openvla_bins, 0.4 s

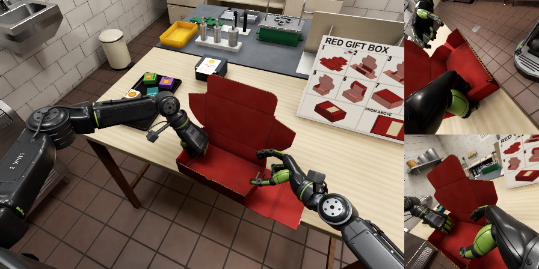R 157 94 664, -82 8 57, 35 -72 60, 76, tips 15 2 124, 23 92 125, 6 92 125, -10 40 66, -22 39 59. L -31 71 822, -6 52 85, -86 -46 22, 5, tips 16 -28 124, 21 -48 125, 4 -48 124, -12 -50 121, -27 -48 109. Base. Camera 1549, -5 -63 -77

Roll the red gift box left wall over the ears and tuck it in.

125 137 147 150 105 141 200 128 128 128 128 128 128 128 128 128 128 128 128 128 128 128 128 128 128 128 128 128 0 128 128 128 128 128 128 128 128 128 128 128 128 128 128 128 128 128 128
